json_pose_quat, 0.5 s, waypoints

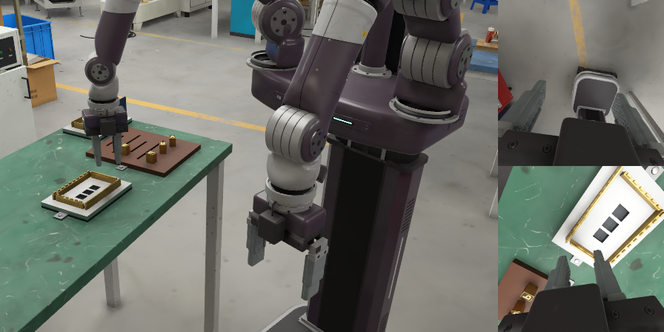R 383 -416 884, 1 0 -100, 92 -38 1, 35. L 484 204 967, 0 0 -100, 0 -100 0, 94. Base. Camera 980 567 1459, -66 -59 -46, -68 73 5
{"right": {"position": [0.383, -0.416, 0.884], "rotation": [0.001, 0.832, 0.555, 0.003], "gripper": 0.035}, "left": {"position": [0.484, 0.204, 0.967], "rotation": [0.000, -1.000, 0.000, 0.001], "gripper": 0.094}, "base": [0.000, 0.000, 0.000]}

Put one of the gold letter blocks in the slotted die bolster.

{"right": {"position": [0.268, -0.437, 0.882], "rotation": [-0.001, 0.973, 0.232, 0.000]}, "left": {"rotation": [0.000, -1.000, 0.000, 0.000]}}
